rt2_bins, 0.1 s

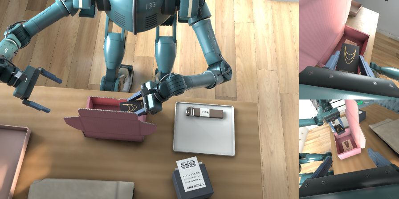R 517 -259 201, 13 81 -57, 99 -16 0, 110. L 507 23 123, 16 -73 -66, -98 -22 0, 57. Base. Camera 1060 122 1315, -44 -3 -90, -8 100 1

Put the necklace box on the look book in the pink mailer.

0 128 128 128 128 128 128 0 129 110 126 128 129 117 135 128 128 128
